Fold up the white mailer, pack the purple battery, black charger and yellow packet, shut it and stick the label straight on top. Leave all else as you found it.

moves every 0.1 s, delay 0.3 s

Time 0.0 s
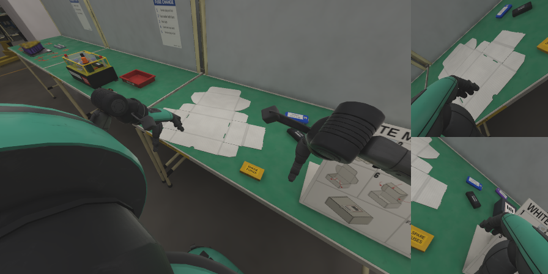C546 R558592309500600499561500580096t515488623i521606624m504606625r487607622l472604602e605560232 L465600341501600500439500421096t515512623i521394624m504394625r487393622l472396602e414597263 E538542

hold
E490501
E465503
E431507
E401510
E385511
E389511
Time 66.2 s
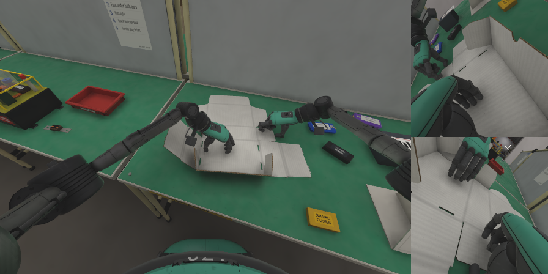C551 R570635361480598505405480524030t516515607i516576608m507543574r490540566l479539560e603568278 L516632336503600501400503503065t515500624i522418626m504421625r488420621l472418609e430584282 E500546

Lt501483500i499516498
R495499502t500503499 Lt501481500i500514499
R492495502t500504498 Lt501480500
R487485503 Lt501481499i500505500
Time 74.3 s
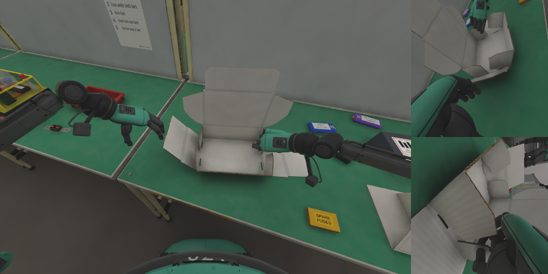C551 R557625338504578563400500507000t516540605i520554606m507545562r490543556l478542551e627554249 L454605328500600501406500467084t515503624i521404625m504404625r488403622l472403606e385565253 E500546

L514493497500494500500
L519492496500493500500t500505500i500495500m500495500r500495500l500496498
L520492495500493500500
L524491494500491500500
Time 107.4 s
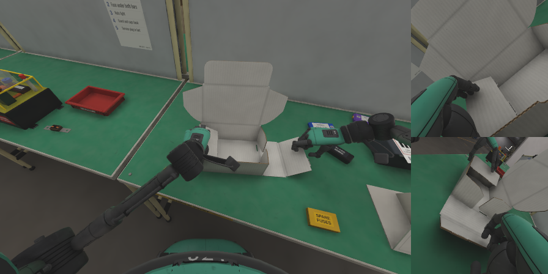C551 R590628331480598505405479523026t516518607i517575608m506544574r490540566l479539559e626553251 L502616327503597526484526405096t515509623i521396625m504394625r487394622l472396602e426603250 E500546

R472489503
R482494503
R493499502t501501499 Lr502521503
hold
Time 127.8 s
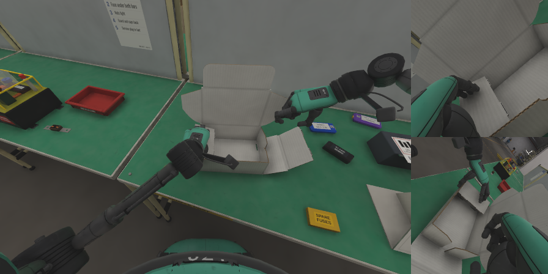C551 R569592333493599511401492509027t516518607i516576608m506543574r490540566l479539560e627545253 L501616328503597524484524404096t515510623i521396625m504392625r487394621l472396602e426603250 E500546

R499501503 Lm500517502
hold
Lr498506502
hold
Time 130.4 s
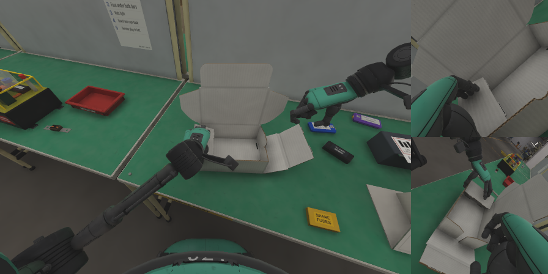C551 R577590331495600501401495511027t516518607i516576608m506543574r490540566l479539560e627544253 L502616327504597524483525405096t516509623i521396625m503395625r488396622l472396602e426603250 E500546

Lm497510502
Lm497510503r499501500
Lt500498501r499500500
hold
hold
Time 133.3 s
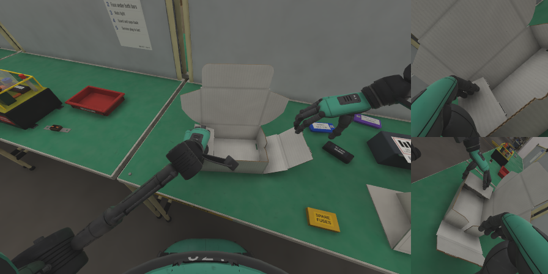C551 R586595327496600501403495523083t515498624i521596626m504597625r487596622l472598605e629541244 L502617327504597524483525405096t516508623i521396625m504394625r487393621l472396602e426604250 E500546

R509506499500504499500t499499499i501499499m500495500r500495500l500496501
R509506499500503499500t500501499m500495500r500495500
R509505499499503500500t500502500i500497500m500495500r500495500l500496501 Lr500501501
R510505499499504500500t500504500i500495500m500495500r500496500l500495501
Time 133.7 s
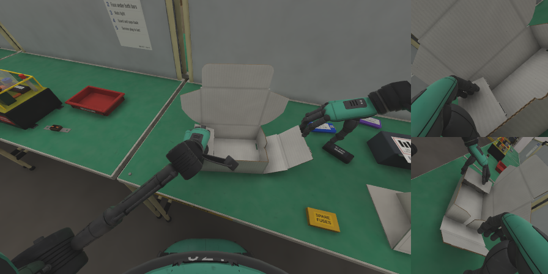C551 R590597326496600502404496529071t515506625i521591626m504592625r487591622l472593608e630539241 L502617327504597524483525405096t515509623i521396625m504394625r487393621l472396602e426604250 E500546

R509506499500504500500i500495500m500495500r500495500l500494500
R510510499500504500500i500496500m500495500r500496500l500495500
R510514500500504500500t500504500i500495500m500496500
R509527500500503501500t500506500m500498500 Lr500502500
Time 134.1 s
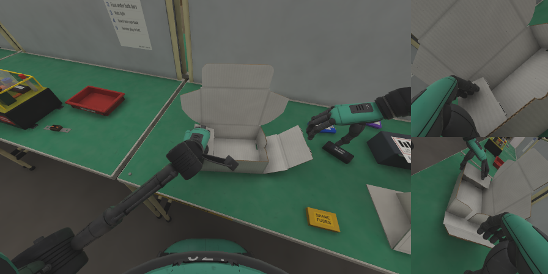C551 R595599324496600501406496534064t515508625i521587626m504586625r487585622l472587609e630538238 L502617327504597524483525405096t515509623i521396625m504394625r487393622l472396602e426604250 E500546

R507539501501502502500t500499500i500499500 Lm497513503
R495527502501501503500t500505500i500497500m500498500
R481502504501500502500t500499500i500499500m500499500
R472485504501500501500
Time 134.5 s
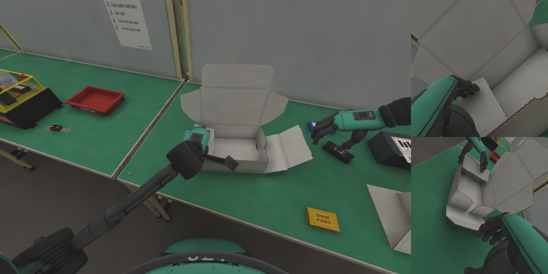C551 R599605323496600502408495539053t515513625i521581625m504581625r487581622l472582609e631538237 L502617327504597524483525405096t515509623i521396625m504394625r488393622l472396602e426604250 E500546

R470481504500500501500
R470482504500500502500
R470484504501500503500
R470486504502500504500m499501500 Lm496513503r499501500
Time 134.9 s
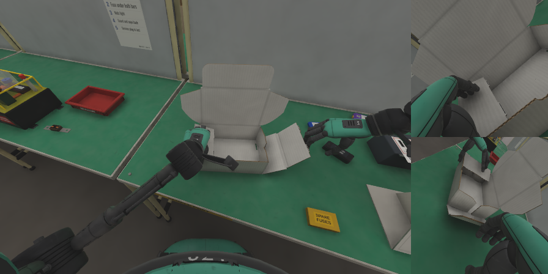C551 R593609323492600504409491539050t515514625i521580625m504579625r487581622l472582609e630539237 L502617327504597524483525405096t515509623i521396625m504394625r488394622l472396602e426604250 E500546

R469488504502500504500m500501500
R468492504503500507500 Lr499501500
R468496504504499511500
R468502504505499515500
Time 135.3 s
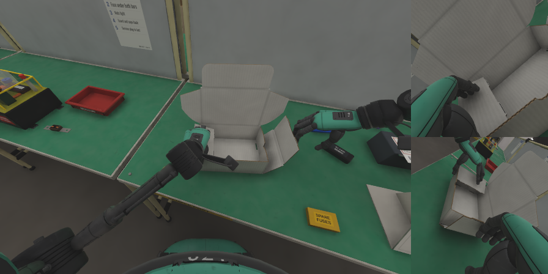C551 R581602324488599506409487539051t515514625i521580625m504579625r487581622l472582609e630538237 L502617327504597524483525405096t515509623i521396625m504394625r488394622l472396602e426603250 E500546

R469506504506500517500
R472511503506500517500
R474515503505499516500 Lt500499501
R477521502500498512500 Lt501499501r501500501
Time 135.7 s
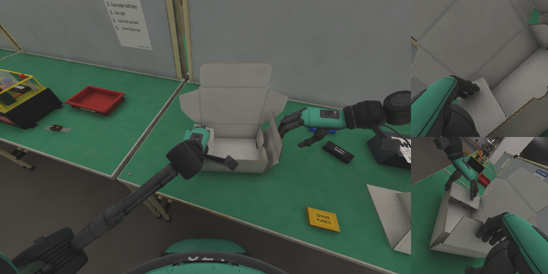C551 R567600325474596511412471537051t515513625i521579625m504580625r487581622l472582609e630540239 L502617327504597524483525405096t515509623i521396625m503394625r487394621l472396602e426604250 E500546

R480526501494496506500t500502500i500499500m500498500r500498500l500499500e495517517
R487526500490493500500t500505500i500497500m500499500e493515522 Lm497513503
R495522500488490496500t501513498i500493499m500497499r500496500l500497500 Lr500501500
R498518501487488493500t502525495i500486498m500493499
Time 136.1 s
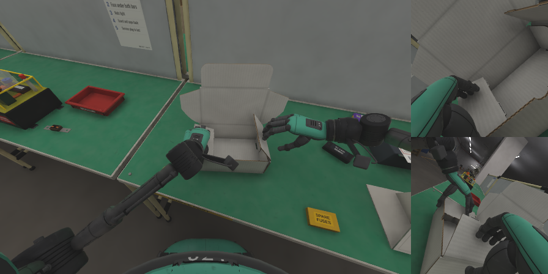C551 R555605325453587516420451534051t515513625i521579625m504580625r487581622l472582609e629545242 L502617327504597524483525405096t515509623i521396625m504394625r487394621l472396602e426603250 E500546

R497514502488487491500t503533490i500482496m500488498
R496512504490487491500t499492502i500504501m500497501
R494511504490486491500t499484503
R492512504490486489500t498480503i500513502m500502501
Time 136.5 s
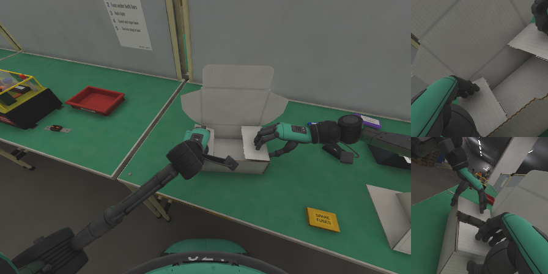C551 R552614324455589496414458531035t516526623i521572625m504578625r487578622l472580609e626551252 L502617327504597524483525405096t516509623i521396625m504394625r488394622l472396602e426604250 E500546

R494511504491487488500t499492500i500503500m500499500r500498500l500498500
R495511503491489487500t500501500i500499500m500498500r500497500
R495511502491491486500t500504500i500497500 Lr499501500
R494512502491495485500m500498500r500497500
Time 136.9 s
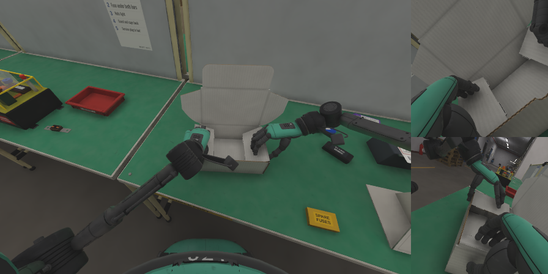C551 R551618324470592475405474517044t515517625i521576625m504576626r488577622l472579609e620555263 L502617327504597524483525405096t516509623i521396625m504394625r488394622l472396602e426604250 E500546

R493513501491498484500t500502500r500499500l501498500
R495513501493499484500t500505500i500495500l501495500 Lt499498500m496513502
R496512501497500485500t500505500m500501500r500501500e490495513
R499509501499500488500t500505500i500495500l500495500
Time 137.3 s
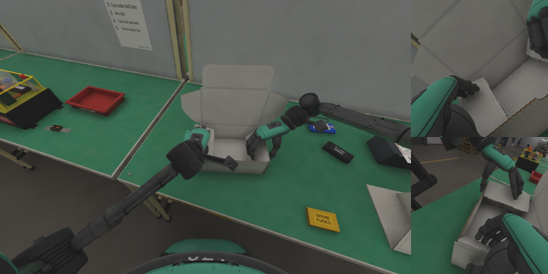C551 R550623323493592461400495506041t515518625i521574625m504574626r488575622l472577609e613556274 L502617327504597524483525405096t516509623i521396625m505394625r488394621l472396602e426604250 E500546

R501505501499500492500t500500499i500495500l500495500 Lt499499500
R502503501499500497500i500495500l500501500
R503502501500500501500t501513497i500494499m500496499r500498500l500499500 Lr499501501
R505501501500500505500t501515497
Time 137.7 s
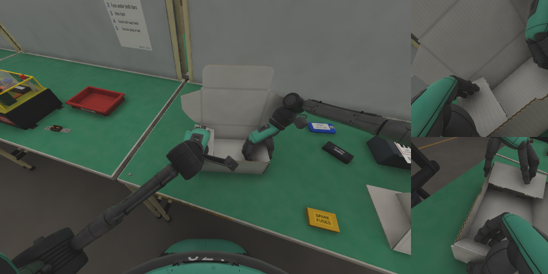C551 R550627323512589456401516505036t515521625i521570625m504575625r488576622l473573609e609555279 L502617327504597524483524405096t516508623i521396625m504394625r488394621l472396602e426604250 E500546

R506501501500500510500t500508499i500497498m500497499r500499500l499500500 Lm495513503
R506499501501501514500i500495498r500498499l500499500
R506498502501501517500t500506499i500493498m500497499 Lr499502501
R506498502501500519500t500506499i499492499
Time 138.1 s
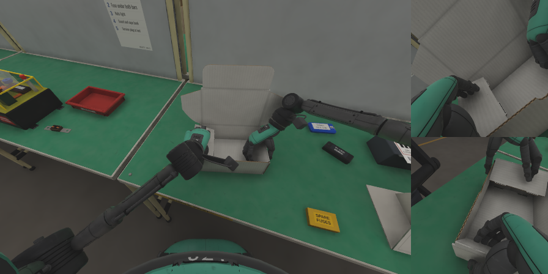C551 R551628322512589456401516505030t515526623i521569626m504574625r488576622l473572609e609555279 L502617327504597524483525405096t516509623i521396625m504394625r488393621l472396602e426604250 E500546

R506498502501500520500t500506499m500496500 Lm496514503
R506498501501500519500t500506499i499490498l500498500
R505498501501500517500t500507499i500488497m500496500l500499500
R504498502500500513500t501508498i500486496m500495499r500499500
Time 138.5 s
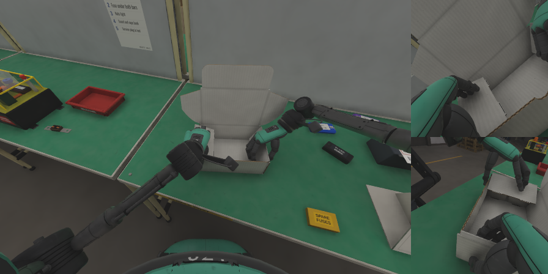C551 R552627322491590457400493505027t515530623i521569625m504573625r488575621l473572609e611558275 L502617327504597524483525405096t515509623i521396625m504394625r487393622l472396602e426604250 E500546

R503499502500501509500t501510497i500485496l500499500 Lr500502500
R503500502500501505500t502511497i500485496m500495499 Lt500498501
Rt502513496i500485496r500499500
Rt502514496i500484495l500499500
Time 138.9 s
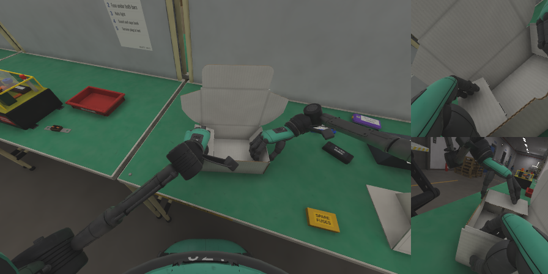C551 R553626322471586458405470504023t515531623i521568626m504570625r488574621l473571609e612562272 L502617327504597524483525405096t515509623i521396625m504394625r487393622l472396602e426604250 E500546

Rt502515495i500483495m500495498r500499500 Lt499498500
Rt502516495i499482495r500499500l500499500
Rt502517494i499482494m500494498r500498500l500499500
Rt502518494i499481494
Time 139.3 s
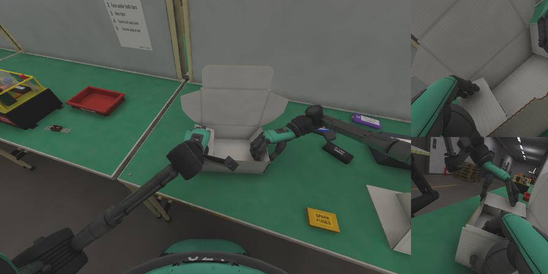C551 R553626322468585459406467505021t515532623i521567626m504568625r488573621l473570609e612563272 L502617327504597524483525405096t515509623i521396625m504394625r487394621l472396602e426604250 E500546

Rt502519493r500498500l500498500 Lt500499500
Rt502520493i500480493m500494498r500498500
Rt503522492
Rt503523492i499479493r500498500l500498500
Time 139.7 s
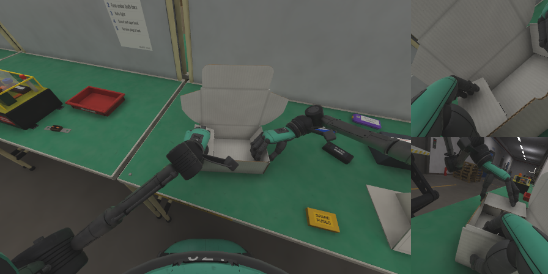C551 R553626322468585459406467504019t515533623i520566626m504567625r488571621l473569609e612563272 L502617327504597524483525405096t515509623i521396625m504394625r487394621l472396602e426604250 E500546

Rt503524491i499478492m501493498r500498500 Lt500498501
R501499502t503525490i499477492r500498500
Rt503526489i500476491m501492497r500498500l500498500
Lt500498500
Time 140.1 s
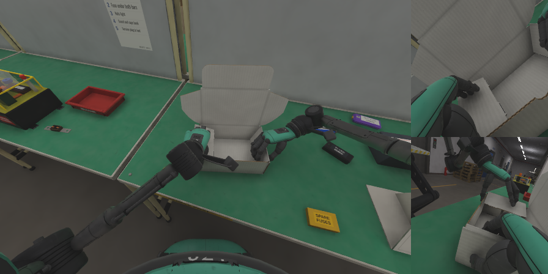C551 R553626322468585459406467504018t515534623i521566626m504567625r488569621l472567609e612563272 L502617327504597524483525405096t515509623i521396625m504394625r487394621l472396602e426604249 E500546

Rt503528488i499476490m500492497r500497500 Lr500502501
Rt503529487i498475490l501498500 Lm497514503
Rt503530486r500497500
hold
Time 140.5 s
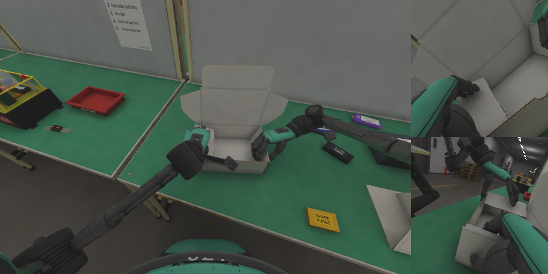C551 R553626322469585459406467504016t515534623i522565626m504566625r488567621l472566609e612563272 L502617327504597524483525405096t516509623i521396625m504394625r487394621l472396602e426604250 E500546

Rt505531485i502474489m500492497r500496499l500498499
Rt505532484
hold
Rt505534483i503473488r500497499
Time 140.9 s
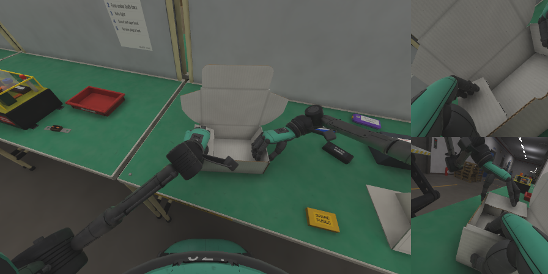C551 R553626322469585458406467504015t514535623i517564626m504565625r488565621l472565610e612563272 L502617327504597524483525405096t516509623i521396625m504394625r488394622l472396602e426604250 E500546

hold
Lm496514502
hold
hold
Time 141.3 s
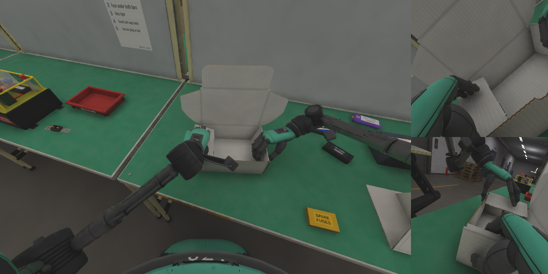C551 R553626322469585458406467503014t514535623i517564625m503564624r487564621l472564609e611563272 L502617327504597524483525405096t516509623i521396625m504394625r488394622l472396602e426604250 E500546

hold
R499501504499502496500t505530486i504474489m501494498e502494502
R498504505499502489500t502513496i502490497m500498499r500499500 Lr500502500
R497506506499502486500t500499500i500501500m500501500r500501500l500501500
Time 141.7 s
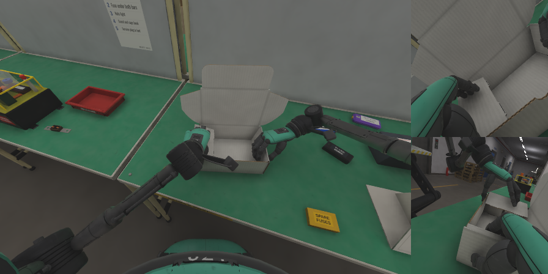C551 R553626322469585458405467503013t514535623i516563625m503563624r487563621l472564609e611563272 L502617327504597524483525405096t516509623i521396625m504394625r488394622l472396602e426604250 E500546

R496508506499501485500t500498500i499503500m500502500r500502500l500502500
R496510505498501484500t499497500i499503500m500503500r500503500l500503500 Lm497515503
R496510504497500484500t499497500i499503500m500503500r500503500l500503500 Lr500503501
R496506503497500483500t499495500i500505500m500505500r500505500l500505500
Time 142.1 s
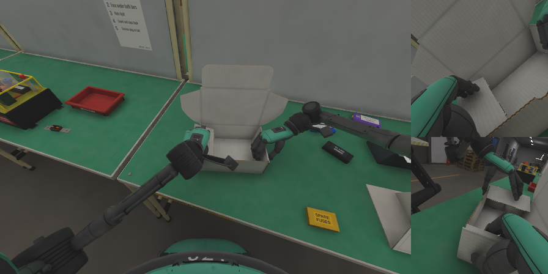C551 R553626323480589458402480504012t515536623i517562625m504563624r487563621l472563609e612560274 L502617328504597524483525405096t515509623i521396625m504393625r488393621l472396602e426603250 E500546

R496502502496501482500t500496501i505497500m501499501r500502501l501498501
R496500502497501487500r500502501l501495501
R498499501498500492500t501497501m500502501r500501501l501495500
Rt501499500i501500500m500501500r501500500l500499500 Lm496515503
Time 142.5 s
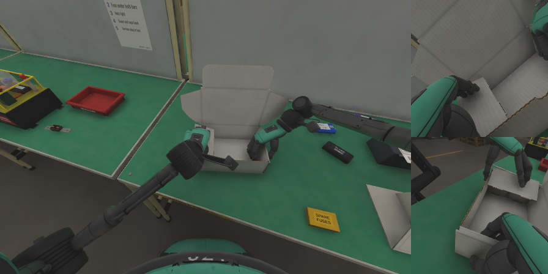C551 R553628324501591458400504505021t514531623i516567625m503567624r487567621l472567609e610557277 L502617327504597524483524405096t516509623i521396625m504394625r488393621l472396602e426603250 E500546

R501500501499500500500t502515496i500493498m500496499r500498500l500498499
R502500502499500507500t503531488i499485494m500490497r500496499
R503499501500500513500t505539481i499478491m500488495r500494499l501497499
R504499501501500518500t504533483m500491496l501497500e506504492 Lr499502501
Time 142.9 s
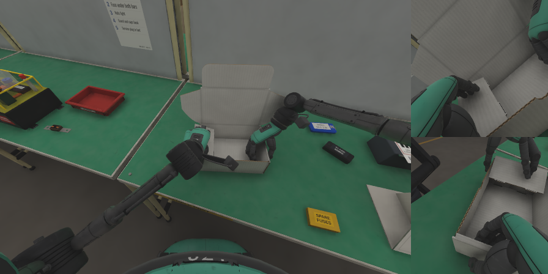C551 R553628323514589456402518505024t515527624i521564625m504569625r487570622l472565609e609555279 L502617327504597524483525405096t516509623i521396625m504394625r488394621l472396602e426603250 E500546

R504498502501501519500t504533483i500480492m501491497r500496499
R504497504500501520500i500479491r500497499
R504497503499502521500t504533483i500478491r500497499l501499500
R504497503499503520500t504534482i500477490m500492497l501498500
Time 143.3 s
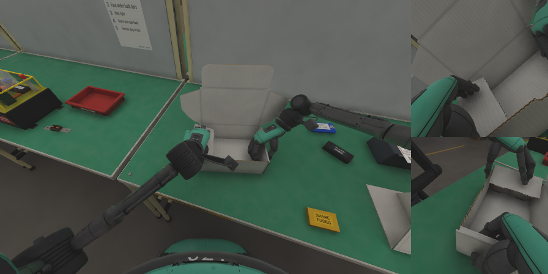C551 R553628323500590457400502504009t516538622i520561624m504562623r488564621l472563609e610557276 L502617327504597524483525405096t515509623i521396625m504394625r488394621l472396602e426603250 E500546

R504497503498503518500
R503497502498502514500i501476489m500492497r500499500 Lm497517502r500504501
R503498502497503510500 Lm497518502
Lr500505502
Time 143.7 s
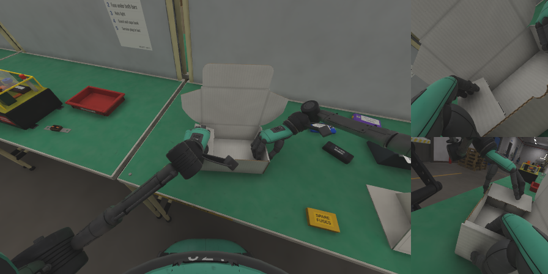C551 R554627323477588459403476502006t516538622i519560625m505559624r488561620l472561609e611560274 L502617328504597524483525405096t515508623i521396625m504392625r487392621l472396602e426603250 E500546

R503498503498504504500t501534481m500495498r500499500l500498499 Lm497519503r499506502
hold
Lm497520502
Lr499507502
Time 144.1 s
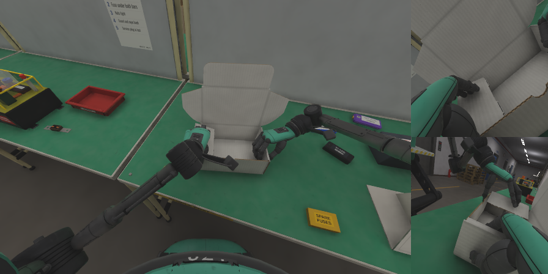C551 R554626323469585458406465500005t518538623i520559625m504558624r488560620l473561609e610563273 L502617328504597525482525405096t515508623i521396625m504392625r488392621l472396602e426603250 E500546

Lm497521502
Lr499508502
Lm497521502
Rt500534482r500499500l501500500 Lm497522502
Lr499508502
hold
Lm497522502r499509502
Lm497523502
hold
Rt499533481r500499500
hold
Lm497523503r499509502
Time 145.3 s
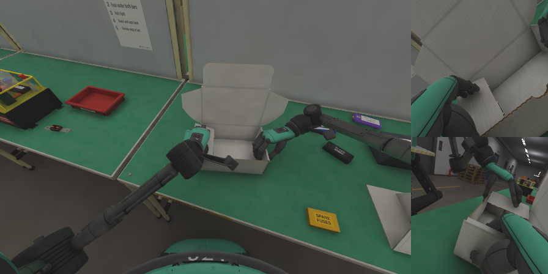C551 R554626323469585458406466500005t517539623i520560625m504558624r488557620l473561608e610563273 L502617328504597525482525405096t515509623i521396625m504393625r488393621l472396602e426603250 E500546

hold
Lt501498501m497524503
Lm497524502
hold
hold
Lr499509503
Lt500498500m497524502
Rt498533482r500499500
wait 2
Lt500498501
Rt499527487i500480492m500496499r500499500
R502498503498506499500t499511496i500492497m500499499l500499500
R501499502499507494500t500499500i500501500m500501500r500501500l500501500 Lm497524501
R501500501499507491500r500502500 Lt499498500m497524501
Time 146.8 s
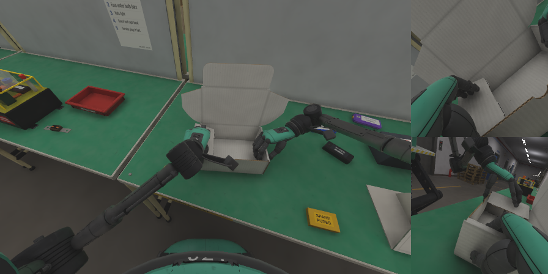C551 R554626323469585458406466500005t517539623i520560625m504558624r488557620l473561608e610563273 L502617328504597525482525405096t516510623i521396625m504394625r488394622l472396602e426603250 E500546

R500502500499506489500t502500499i500502500m500502500r500502500l500503500 Lt499497500m497522501r499506501
R499504500500504486500t501500499i500502499m500501499r500501499
R498506500502503484500l500502500 Lm497521501r498505501
R497507500502502483500i500501500l500501500e502489503
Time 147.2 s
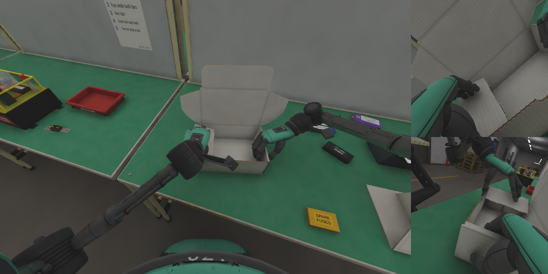C551 R554626323477589461403477504011t516536623i520562626m504561625r487560621l473562608e612561272 L502617328504597525482525405096t516510623i521396625m504396626r488396622l472396602e426603250 E500546

R498507501501501485500t499496502i501500501m500502501r500503501l500501501e500489505 Lt499497501r499505501
R499505502500501490500t499501501i501498500m500500501l500497501e499495504 Lm498521501r499504501
Rt500511497i501493498m500497500r501501501 Lm498520501
Rt499498501i500499500m500499501r500499501l500501500
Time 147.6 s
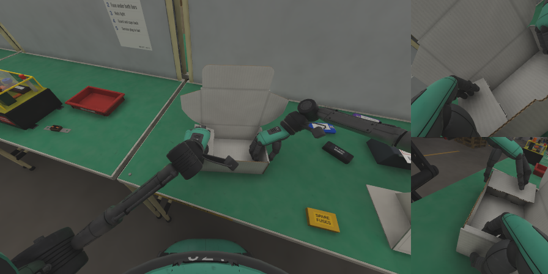C551 R553628323497593464400499507013t516535622i520564625m504562624r487562620l473564609e614557272 L502617328504597525482525405096t516510623i521396625m504396626r487396622l472396602e426603250 E500546

Rt499496501i500501500l500499500 Lr499503501
Rt501509497i500494498m501497498r500494500l500498499 Lm498519501
Rt503527488i499485494m501492496r501495499l500498499
R500502501t505538479i499479491m501488494r501493498l500497499 Lt498497500r498502501
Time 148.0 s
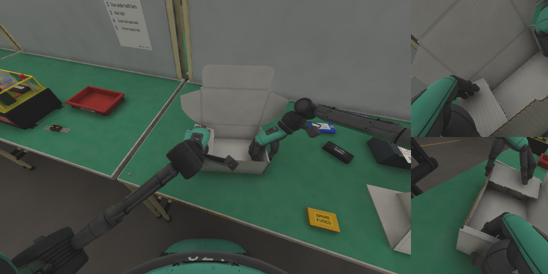C551 R553629323502593464400505507012t515536623i521562625m504563626r487564622l473564610e613555273 L502617328504597525482525405096t516510623i521396625m504396626r488395622l472396602e426603250 E500546

Rt505534481m500491496r501493498
Rl500499500 Lm497519501
Ri500482493m500492497 Lr498502501
R499503502497501503500r500494498l501499500 Lm497519501
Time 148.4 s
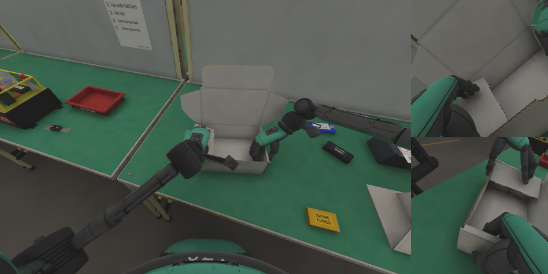C551 R554629322503594465400506507004t516540622i520558624m505560624r488560621l472561609e613555273 L502617328504597524483525405096t515510623i521396625m504395625r488395622l472396602e426603250 E500546

R500507503494501506500
R500510502493501505500t504533481 Lr498502501
R500513502492502503500 Lt500498501
R501515502 Lm498519502
R501517502492503501500
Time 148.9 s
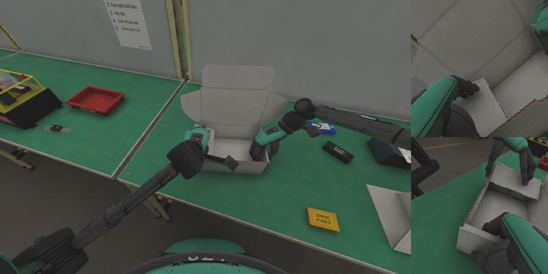C551 R554629323500593463400502505004t516539622i522557624m504558624r488558621l472560609e613556274 L502617328504597524483525405096t515509623i521396625m504394625r488394622l472396602e426603250 E500546

Rt504534480
R501517501 Lr499504501
hold
Lt501500500
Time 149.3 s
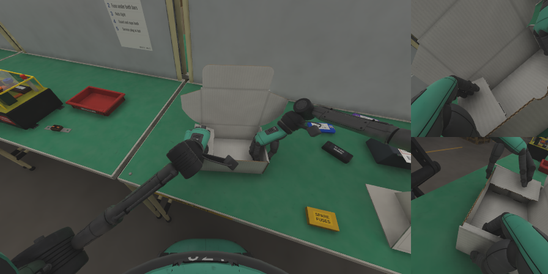C551 R554630324499593463400501504003t517539623i522557624m504557623r488557621l472559609e612557276 L502617328504597524482524405096t515508623i521396625m504395625r487393622l472396602e426604251 E500546

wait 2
Lr499505501
Lt500503500m497518503
hold
Lt500503500
hold
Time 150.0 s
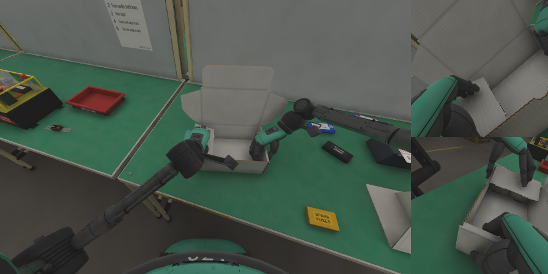C551 R554630324499593464400501504003t518539622i522557624m504557623r488557621l472559609e612557276 L502617328504597524482524405096t516508623i521396625m504395625r487393621l472396602e426604251 E500546

Rt502527487i498488494m500496498
Rt500510496i499496498m500498499r500499500
R501518501t500499500i500501500m500501500r500501500 Lm496517502
R501519501t500499500m500502500r500502500l500502500
Rt500500499i501503500m500503500r500503500l500503500 L494512502493498501500
Rt499501499i501503500m500503500r500503500l500504500 L491497501496502501500
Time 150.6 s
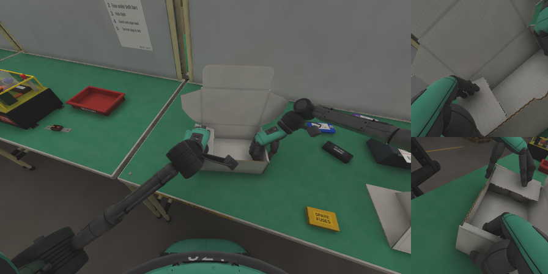C551 R554630324499593464400501504004t518538623i522557624m504557623r488557621l472559609e612557276 L502617328504597524482524405096t515512623i521396625m504395625r487394621l472396602e426604251 E500546

Ri500502500m500501500 L487480499498508500500m496517502e481491505
R504513498 L485471498497513500500m497512501r500500501
R504510498t499503499 L485472498496516500500m499502500r501497499
R504510498t499504499 L483476497495518501500m501492499
